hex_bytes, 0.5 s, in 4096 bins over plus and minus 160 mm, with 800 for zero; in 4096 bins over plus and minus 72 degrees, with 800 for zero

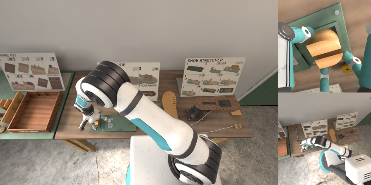R -290 871 325, -1 100 -1, -28 0 96, 66, tips 0 -42 147, 102 -33 139, 24 33 147, -24 33 146, -102 -33 138. Base. Camera 917, 0 84 54, 100 0 0

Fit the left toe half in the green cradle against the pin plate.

7FE80064180080080085F8007BB8008467E77C18368468017CB84A8017C37E97CF800800800
